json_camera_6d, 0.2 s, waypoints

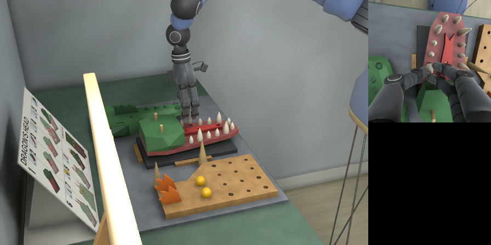R 12 -34 1487, 12 91 40, 26 36 -90, 1, tips 0 -14 176, 15 15 179, -15 3 175. Base. Camera 809, -3 -87 -49
{"arm": {"position": [0.012, -0.034, 1.487], "rotation": [0.957, -0.211, 0.198, 0.264, 0.359, -0.895], "gripper": 0.001, "thumb": [0.000, -0.014, 0.176], "index": [0.015, 0.015, 0.179], "middle": [-0.015, 0.003, 0.175]}, "base": [0.000, 0.000, 0.000]}

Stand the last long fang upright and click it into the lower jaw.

{"arm": {"position": [0.013, -0.031, 1.488], "rotation": [0.957, -0.210, 0.198, 0.264, 0.360, -0.895], "gripper": 0.000, "thumb": [0.000, -0.007, 0.173], "index": [0.015, 0.004, 0.175], "middle": [-0.015, 0.004, 0.175]}, "base": [0.000, 0.000, 0.000]}
